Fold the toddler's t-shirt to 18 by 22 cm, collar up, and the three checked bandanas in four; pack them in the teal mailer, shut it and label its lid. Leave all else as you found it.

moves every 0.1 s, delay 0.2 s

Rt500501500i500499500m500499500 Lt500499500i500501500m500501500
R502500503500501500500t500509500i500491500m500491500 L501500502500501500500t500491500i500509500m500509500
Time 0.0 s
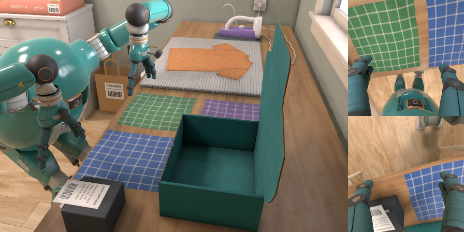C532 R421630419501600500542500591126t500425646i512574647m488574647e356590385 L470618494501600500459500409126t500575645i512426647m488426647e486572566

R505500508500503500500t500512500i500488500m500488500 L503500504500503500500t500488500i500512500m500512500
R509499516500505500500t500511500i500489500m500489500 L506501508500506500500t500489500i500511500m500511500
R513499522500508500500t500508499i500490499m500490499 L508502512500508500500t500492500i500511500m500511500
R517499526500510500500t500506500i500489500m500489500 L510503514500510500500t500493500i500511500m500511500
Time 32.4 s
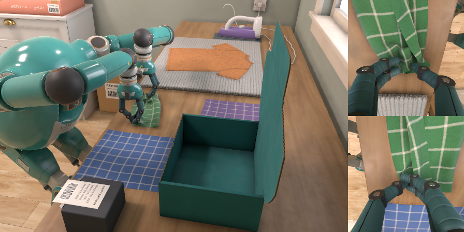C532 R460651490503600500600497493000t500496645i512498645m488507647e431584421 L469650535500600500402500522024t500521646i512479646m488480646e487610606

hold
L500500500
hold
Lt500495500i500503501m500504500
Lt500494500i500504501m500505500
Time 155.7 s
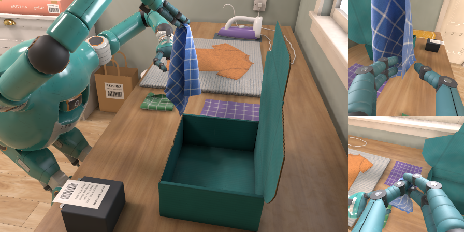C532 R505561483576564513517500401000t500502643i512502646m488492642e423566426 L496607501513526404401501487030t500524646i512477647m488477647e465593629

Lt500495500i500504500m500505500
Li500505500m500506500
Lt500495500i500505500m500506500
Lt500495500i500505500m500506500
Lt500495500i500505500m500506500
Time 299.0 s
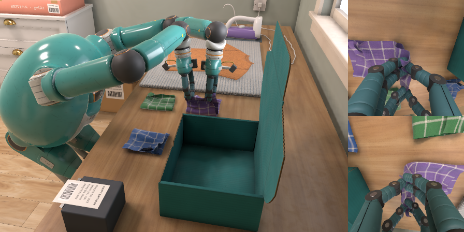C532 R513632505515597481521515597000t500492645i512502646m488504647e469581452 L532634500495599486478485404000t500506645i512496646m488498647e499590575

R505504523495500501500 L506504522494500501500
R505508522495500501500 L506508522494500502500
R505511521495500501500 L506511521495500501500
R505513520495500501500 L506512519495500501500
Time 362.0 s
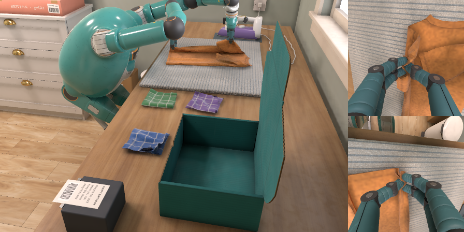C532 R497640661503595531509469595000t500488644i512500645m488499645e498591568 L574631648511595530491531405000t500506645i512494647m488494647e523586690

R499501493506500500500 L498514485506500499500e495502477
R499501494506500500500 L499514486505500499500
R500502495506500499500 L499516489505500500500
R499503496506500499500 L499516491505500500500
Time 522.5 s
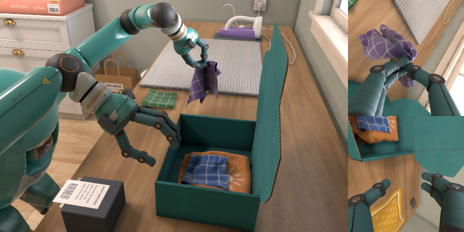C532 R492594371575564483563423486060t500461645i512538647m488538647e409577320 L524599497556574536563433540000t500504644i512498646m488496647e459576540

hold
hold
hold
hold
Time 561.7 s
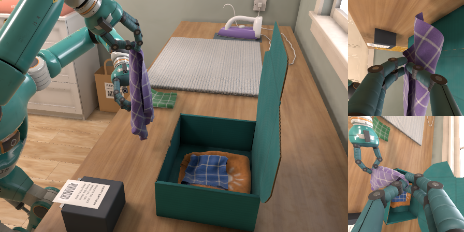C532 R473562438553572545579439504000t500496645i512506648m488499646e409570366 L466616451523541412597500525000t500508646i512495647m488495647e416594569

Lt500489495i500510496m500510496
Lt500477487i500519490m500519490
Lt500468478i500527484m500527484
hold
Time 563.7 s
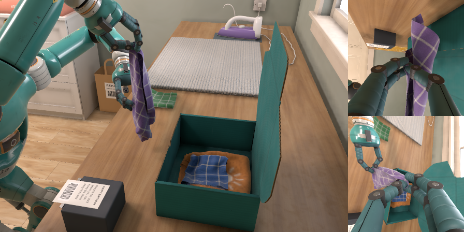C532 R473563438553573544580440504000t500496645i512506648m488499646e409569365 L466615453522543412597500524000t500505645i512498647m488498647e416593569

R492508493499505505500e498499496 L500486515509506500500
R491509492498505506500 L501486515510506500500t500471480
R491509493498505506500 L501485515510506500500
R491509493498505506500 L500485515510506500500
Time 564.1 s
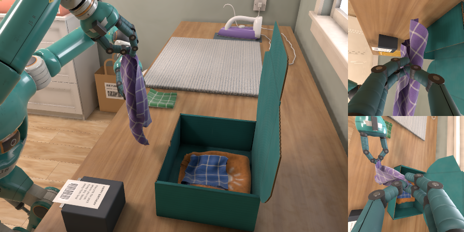C532 R470566435551576540583445499000t500496645i512506648m488499646e407569363 L466610459516553416599497517000t500505645i512499647m488498647e416591568

R491509493498504506500 L500485514510507500500
R491509492499504506500 L501485513511506499500
R492509492500504506500 L501485511511506498500
R492509493500504507500 L501485510511505496500
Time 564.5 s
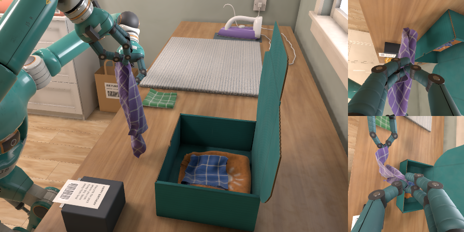C532 R465570432547582534588452495000t500496645i512506648m488499646e407569361 L467604465508565424600495507000t500505645i512499646m488498647e419589565

R492510494501504507500 L501485510511505495500
R492510493501504507500 L501485510511505495500
R492510492501503507500 L501485510511505496500
R492510493501503507500 L500485509511505496500
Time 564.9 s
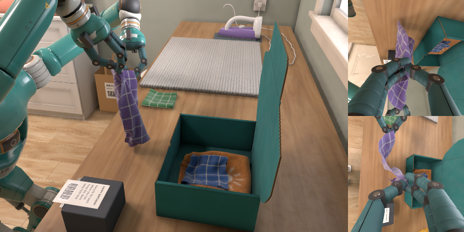C532 R462574429540586532591461489000t500496645i512506648m488499646e406570359 L467597470507576435599489498000t500504645i512500646m488498647e423586561

R492511493502503507500 L500485508511505495500
R493511493502504507500 L501485508511505495500
R494510493501503507500 L501485506510505495500
R494509495501503506500 L501487505509504496500
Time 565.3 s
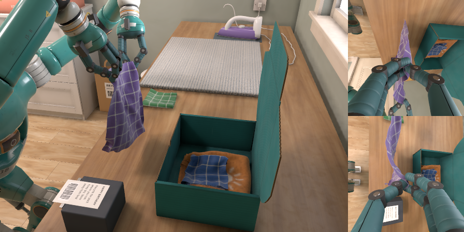C532 R458579426533589532594471484000t500496645i512506648m488499646e406573356 L467591474508585448598483488000t500504645i512500646m488498647e426582555

R495507496501502505500 L501490504507503497500
R497505497500502503500 L500493503505502498500
R499503498500501502500
L500499501501501499500
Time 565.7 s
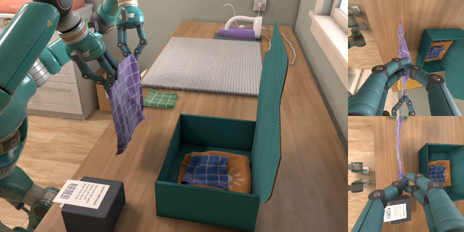C532 R456582423527591533596479480000t500496645i512507648m488499646e406574354 L468586477510590458596480480000t500504645i512500646m488498647e428578551

R500500500
hold
hold
hold
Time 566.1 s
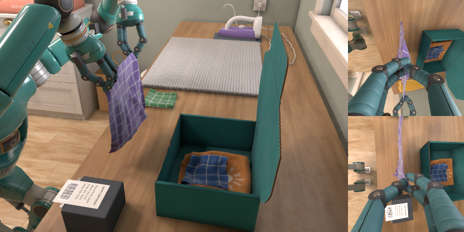C532 R456583423526591532596480479000t500496645i512507648m488499646e406575354 L468585477511591459595479479000t500504645i512500646m488498647e428578550

hold
hold
hold
hold
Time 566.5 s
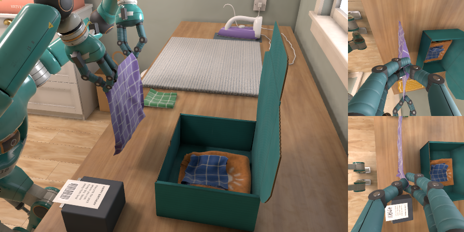C532 R456583423526591532596480479000t500496645i512507648m488499646e406574354 L468585477511591459595479479000t500504645i512500646m488498647e428578550

hold
hold
hold
hold
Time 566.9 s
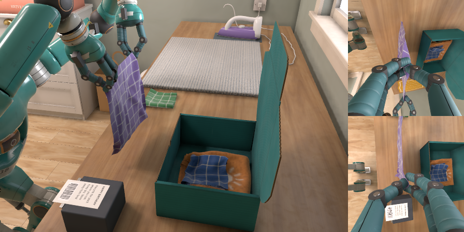C532 R456583423526591532596480479000t500496645i512507648m488499646e406574354 L468585477511591459596479479000t500504645i512500646m488498647e428578550

hold
hold
hold
hold
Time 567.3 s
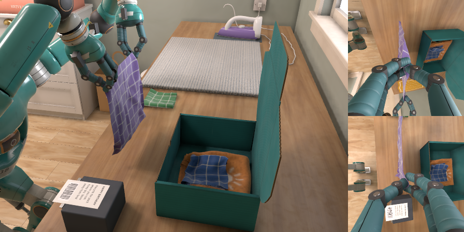C532 R456583423526591532596480479000t500496645i512507648m488499646e406574354 L468585477511591459596479479000t500504645i512500646m488498647e428578550

hold
hold
hold
hold
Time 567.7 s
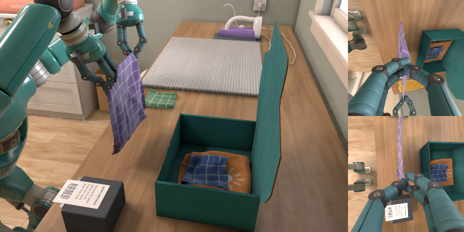C532 R456583423526591532596480479000t500496645i512507648m488499646e406574354 L468585477511591459596479479000t500504645i512500646m488498647e428578550

R496500501 L497500501
R492501501e496497496 L492500502500500501500
R487501502 L487501503
R484502503500500501500 L484503504501500501500
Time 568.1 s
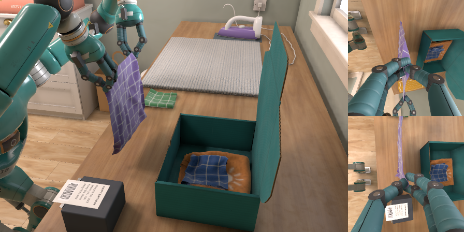C532 R455583424526591532596480479000t500496645i512507648m488499646e406574353 L467585477511591459596479479000t500504645i512500646m488498647e428578551

R482504504501500502500 L483505504
R481506503 L482506504501500502500
R482506503500500501500 L482506504
R483507504500500502500 L482507504
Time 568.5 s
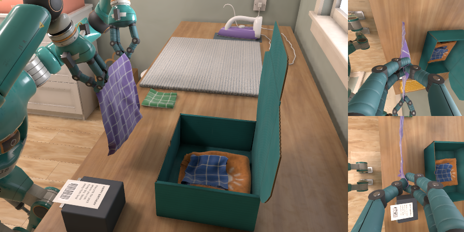C532 R447584425525591533596481479000t500496645i512507648m488499646e404574350 L460587479509591460596481479000t500504645i512500646m488498647e425579555

R483509504 L483509504500500501500
R483511503 L484511504
R488512502 L488512503
R494513501500500499500 L495514502500500499500
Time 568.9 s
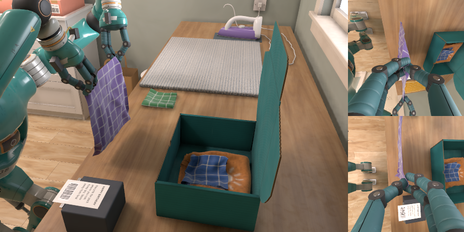C532 R440588426524591533596482479000t500496645i512507648m488499646e403576348 L452590481508591460596482479000t500504645i512500646m488498647e421581560

R505513499500500498500 L506513499500500498500e495501505
R514512496499500498500 L514512497500501498500
R518510496499500498500 L518509496499501498500
R519508496500500498500 L519508496499500498500
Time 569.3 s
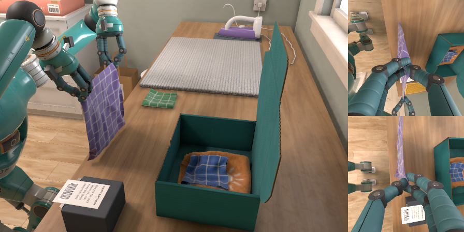C532 R439594427526591533596480479000t500496645i512507648m488499646e403578346 L452596481510591460596481479000t500504645i512500646m488498647e419582562

R519506496500500498500e501502500 L519506496
R519505495 L519505496500500498500
R519505495500500498500 L519505496500500497500
R519507496500500498500 L519506496
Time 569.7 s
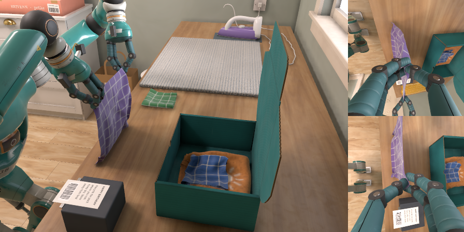C532 R448597425528590532595478479000t500496645i512507648m488499646e404580346 L460599479512590459595478479000t500504645i512500646m488498647e422583560

R517508496499500498500 L518508496499500499500
R517509496 L517509496499500498500
R516511497500500499500 L517510497
R516512497500500498500 L516510497500500498500
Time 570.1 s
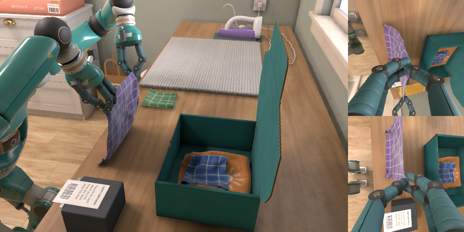C532 R456600423530590531595475480000t500496645i512507648m488499646e406583347 L468602477514590458595476479000t500504644i512500646m488498647e425584558

R516512496 L516511497t500472481
R516512496 L515512497500500499500
R515512497500501498500 L515513497499500498500
R514513497 L515513497
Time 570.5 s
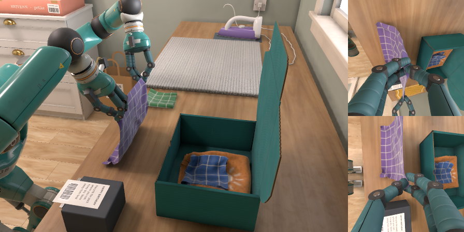C532 R463605421532590531594474480000t500496645i512507648m488499646e407586347 L475607476516590458594474479000t500504644i512500646m488498647e428586556

R513514497499500499500 L514513497
R513514497499500499500 L514514497500500499500
R513515497500500498500 L513515497500500498500
R513515497 L513515497500500498500e502501498
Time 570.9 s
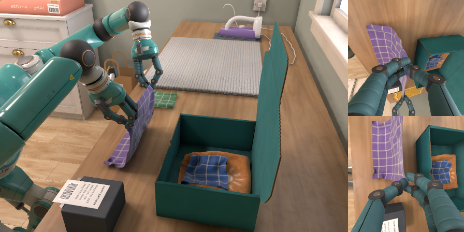C532 R469611420534589531594472480000t500496645i512507648m488499646e409590347 L482613474517589458594472479000t500504644i512500646m488498647e430588555

R513515497500500499500 L513515497e502501498
R513516497 L513514497499500499500e504504497
R513515497500500499500 L513515498
R512515497 L513515498
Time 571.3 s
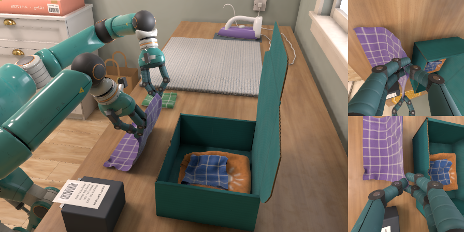C532 R475617419535589531593470480000t500496645i512506648m488499646e410594347 L487620473519589458593470479000t500504644i512500646m488497647e431590554

R511514497e502504501 L512514498
R511513497 L511513498
R508510498 L508510498
R505507499 L506507499
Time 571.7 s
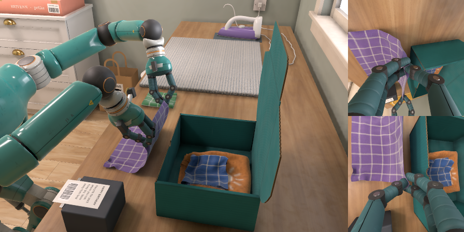C532 R480624417535588531593470480000t500496645i512506648m488499646e411596348 L493626472519588457593470479000t500504644i512500646m488497647e433592552

R503503499
R501501500
hold
L500500500
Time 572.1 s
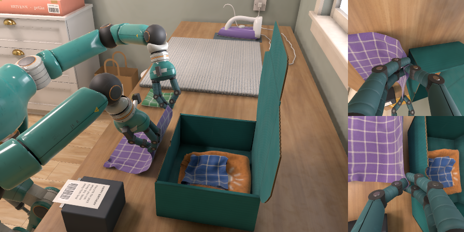C532 R482626417536588531593469480000t500496645i512506648m488499646e411597348 L495629471519588457593470479000t500504644i512500646m488497647e434593551

R499500500 L499500500
R496500501499500500500 L496500501501499499500
R493500502 L493500502
R489499503499501499500 L489500504501500499500
R485499505498501499500 L485500505501500499500
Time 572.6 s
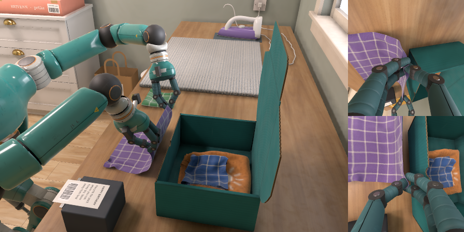C532 R481626418536588530593469480000t500496645i512506648m488499646e411597348 L494629472520588458593469480000t500504644i512500646m488497647e433593552

R482499506 L483500506501499499500
R482500506498500500500 L482500506502499499500
R482502506498501500500 L482501505502500499500
R481503506498501500500 L482503506502500499500
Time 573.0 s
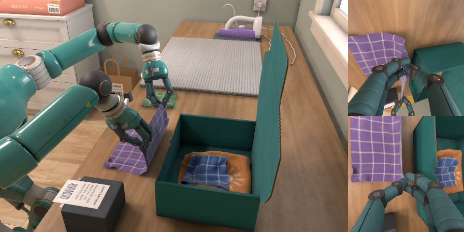C532 R475626420537589528592468480000t500496645i512506648m488499646e410596346 L487629474522589459593468480000t500504644i512500646m488497647e429592557

R481506506497501500500 L483506506502499499500
R482508506e498496499 L483508505503499498500
R483509505498501500500 L484509505
R483509505497501500500 L484510505502499499500
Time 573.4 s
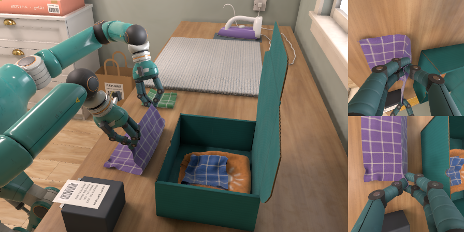C532 R467628422538589524592466480000t500496645i512506648m488499646e409595345 L479630476524589462592467480000t500504644i512500646m488497647e425592561

R484511505 L485511505503499499500
R485512505497500500500 L486512505
R486513505497501500500 L487514504502499499500
R486513505497501500500 L487514504503499498500
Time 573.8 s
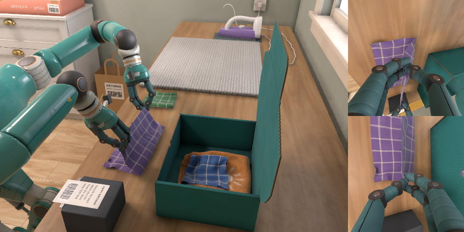C532 R460633424538590520592465480000t500496645i512506648m488499646e409595345 L473635478527590466592465480000t500504644i512500646m488497647e421592564

R486515504497501500500 L487515504503499499500
R487515503497501500500 L488515503503499499500
R488515503497501500500 L489515503503499498500
R488516503497501500500 L489516502503499498500
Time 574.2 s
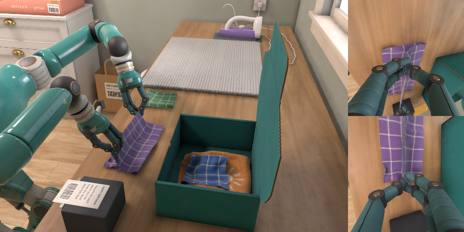C532 R454639426539591516591464480000t500496645i512506648m488499646e410596346 L467641480529591469591464480000t500504644i512500646m488497647e419593567

R490516503496501500500 L490516502503499499500
R493515502496502500500 L492515501503499499500
R495512501497501501500 L495512501503499499500
R497508501498501501500e502500502 L497508500503499500500
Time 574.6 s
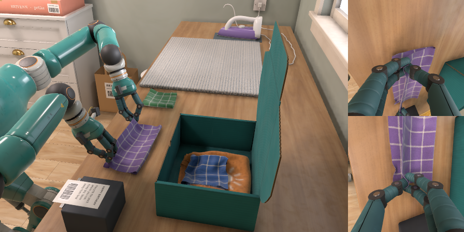C532 R449646427540591510591463481000t500496645i512506648m488499646e412598348 L463648481532591474591463480000t500504644i512500646m488497647e419594567

R498504500e501498503 L498504500
Re500498501
hold
hold
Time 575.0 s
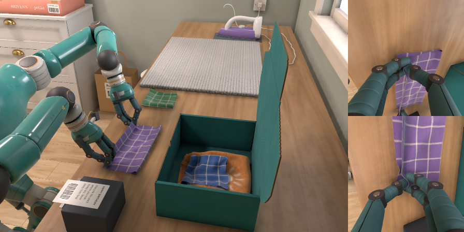C532 R448649428539592507591463480000t500496645i512506648m488499646e412598349 L461651481532592477591463480000t500503644i512500646m488497647e420594566

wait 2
R501500500 L501500500
hold
L501500500
hold
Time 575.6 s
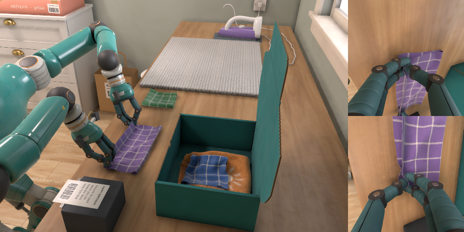C532 R448649428539592507591463480000t500496645i512506648m488499646e412598349 L461651481532592477591463480000t500503644i512500646m488497647e420594566

hold
R501500499500500499500 L501500500500500499500
R502501499 L502500500500500498500
R502501499499500499500 L502501500
R502500500499500498500 L502501500500499499500
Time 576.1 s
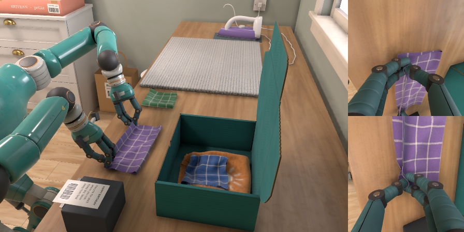C532 R449649427540591508590462480000t500496645i512506648m488499645e412598349 L462651481533591477590462480000t500503644i512500646m488497647e420594566

R502500500 L502501500499499498500
R502501499500500499500 L502500500
R501501499500500499500
L501500500
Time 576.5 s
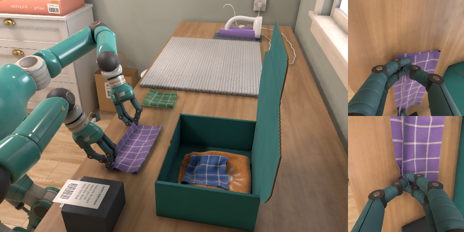C532 R450649427542591507590460480000t500496645i512506648m488499645e412599349 L463651481536590476590460481000t500503644i512500646m488497647e420594567

hold
hold
Rm500479487 L499500500t500473482i500522486
R499499500t500520487i500482489m500488492 Lt500483489i500513492m500516490
R498499500t500500496i500499496m500506499 L498500501t500502498i500495498m500497497
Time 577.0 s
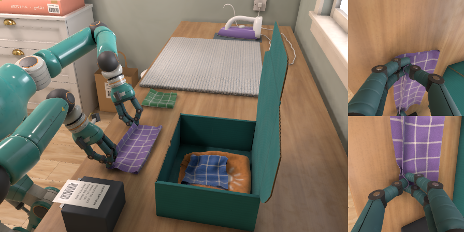C532 R450649427542590507589460480000t500496645i512506648m488499645e412599349 L463651481535590476590460481000t500503644i512500646m488497647e420594567

R498499500t500485500i500512498m500519501 L498499501t500516501i500484500m500484499
Rt500482501i500514499m500520502 Lt500520503i500481501m500483500
R499499501t500481502i500514501m500522503 L498499500t500519503i500482501m500485501
R498499501t500492501i500506501m500510501 Lt500507501i500491501m500493501
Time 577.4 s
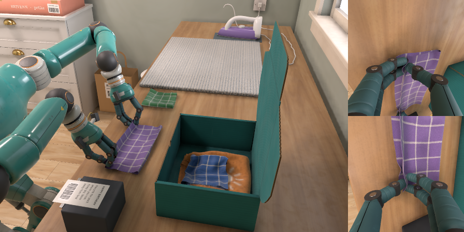C532 R449649427542590507589460480011t500485645i512514646m488512646e412598349 L462651481536590476590460481011t500515645i512488646m488486646e419594567

Rt500499500m500503500 L498500500t500501500i500497500m500498500
R498500500m500498500 L498500500m500501500
Ri500499500 Li500498501
R499500501 L499500500t500499500
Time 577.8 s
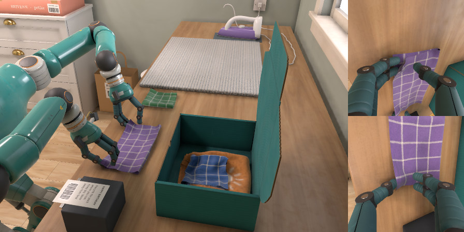C532 R448648427542590507589460481026t500478646i512521647m488521647e412598349 L461651481536590476590460481025t500522646i512481646m488479647e419594567

hold
hold
hold
R498499500 L498500501i500498501
R495498501500500501500 L495499502500500501500
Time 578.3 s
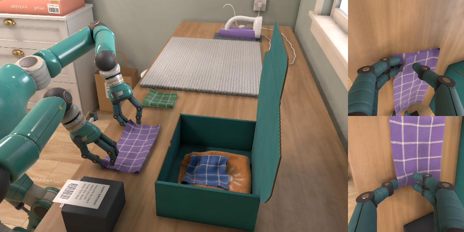C532 R448648428542590507589460480024t500479645i512520647m488520647e412598349 L461651481536590476590460481024t500521646i512480646m488480647e419594567

R492497502500500502500 L492497502501500502500
R491495502500500503500 L491495501501501502500
R494493501501500503500 L494493501501501503500i500501500
R498492500501500504500 L498491501501500504500
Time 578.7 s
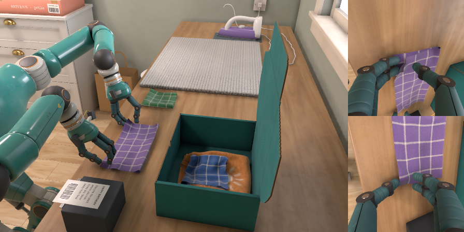C532 R445647428540591507590462480024t500479645i512520647m488520647e412597350 L458649482533591477590462480025t500521646i512479647m488480647e418594568

R501490500501500504500 L501490500501500505500
R501488500501500504500 L501488499501500505500e503493496
R501487500501500504500 L500487499500500504500e502494496
R501487499501500504500 L500487500500500503500
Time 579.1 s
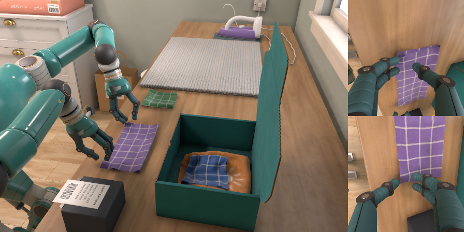C532 R444643428535593509592468480024t500479645i512520647m488520647e412595350 L458645482527594478593468480024t500521646i512480647m488480647e419592566

R500489500500500503500 L500490500501500503500
R500492500500500502500 L500492500501500502500
R500496500 L500496500
hold
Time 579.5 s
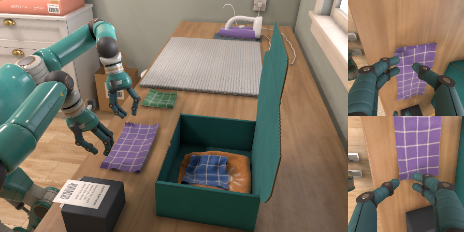C532 R444638428530595509594472480024t500479645i512520647m488520647e412593350 L458641482523595479594472479024t500521646i512480647m488480647e420591565

L500500500
hold
Lt500501500i500499500m500499500
R501497498499500500500 L501499499501503500500
R502494496498501499500 L503498499502506500500
R503491493497501498500 L505496498504510500500
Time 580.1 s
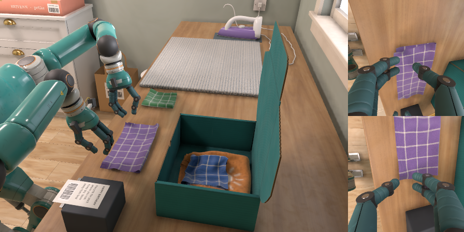C532 R444637428530595509594472480024t500479645i512520647m488520647e412593350 L458640482523595479594473478025t500522646i512480647m488480647e420591565

R504489491497501498500 L506495498505513500500
R504486489496501497500e495489497 L506495497505515500500
R504485489495501497500e495486499 L506496497506516500500
R505486488495502497500 L507496497506517499500
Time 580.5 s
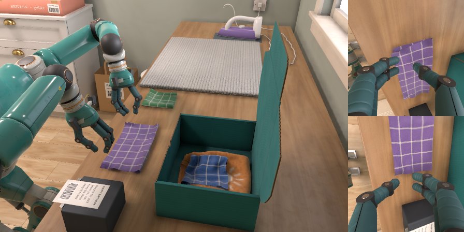C532 R446632424533594504593468480024t500479645i512520647m488520647e410590349 L460638481519596482588475459026t500522646i512479647m488479647e423591562

R506486488495502497500 L507497498506518499500
R505486487495501497500 L506498497506517500500
R505486487496501496500 L506498497507517500500
R505487487496502496500 L506498497506517499500
